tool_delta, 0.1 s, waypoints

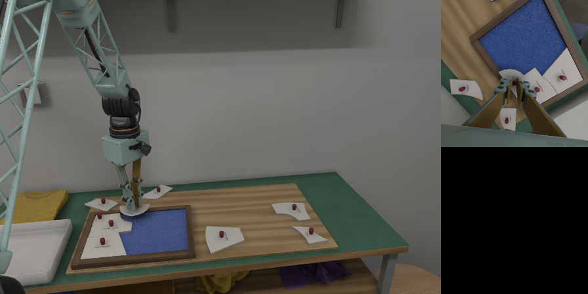R -291 610 993, 0 100 0, -56 0 -83, 13. Base. Camera 691, 0 39 92, 100 1 0

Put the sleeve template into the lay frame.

R499499513500500500487
